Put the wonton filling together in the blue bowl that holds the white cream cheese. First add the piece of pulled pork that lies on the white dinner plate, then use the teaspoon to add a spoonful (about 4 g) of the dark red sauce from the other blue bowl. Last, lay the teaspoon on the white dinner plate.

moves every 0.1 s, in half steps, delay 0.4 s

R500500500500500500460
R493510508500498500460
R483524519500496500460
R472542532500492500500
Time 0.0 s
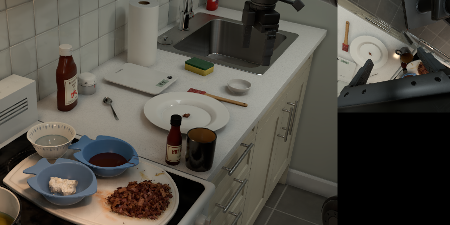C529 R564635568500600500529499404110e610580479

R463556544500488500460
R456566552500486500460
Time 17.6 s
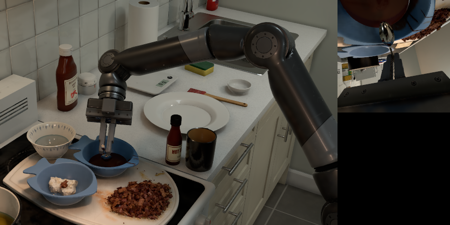C529 R472683516497560420600501497006e564613531

R503520530546500497500
R501518527551500497500
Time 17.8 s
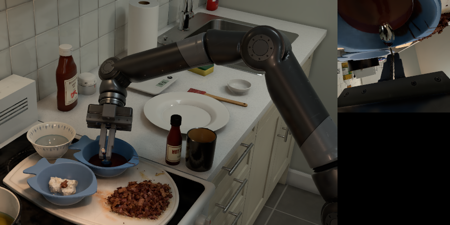C529 R472686516496557418600501496006e563616533

R502500520572500494500
R501480511593500494500
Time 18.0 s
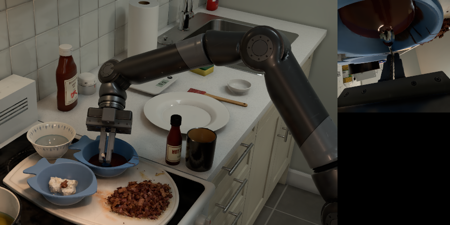C529 R472689517497563422600501497006e563615532

R502470503587500495500
R501478502566500495500
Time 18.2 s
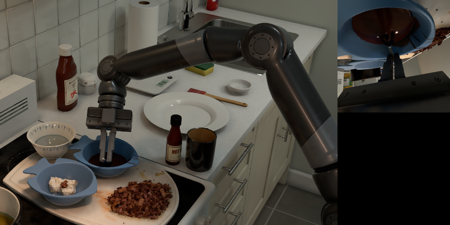C529 R473692520498575434600500497006e563611527

R500488500537500497500
hold
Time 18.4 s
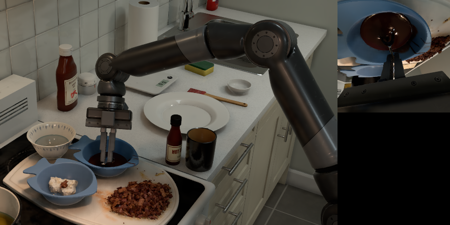C529 R473693522499588453600499497006e563606519

hold
hold
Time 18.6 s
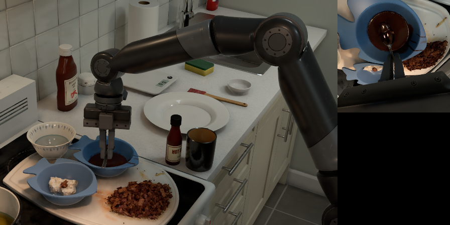C529 R473690523500598478600499497006e565598506

hold
hold
